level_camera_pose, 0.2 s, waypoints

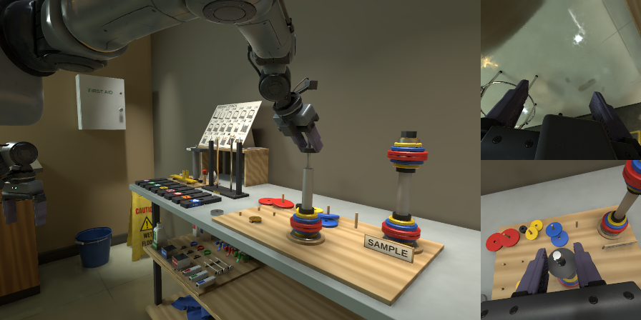R 187 41 702, 53 71 46, 65 0 -76, 38. L -657 286 781, 0 100 0, 99 0 -16, 94. Base. Camera 309, 0 12 99, 100 -1 0
R547510426553571546565500424038 L336572445500600500599500484094 B500500500

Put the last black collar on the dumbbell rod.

R547518425553571546565501424000
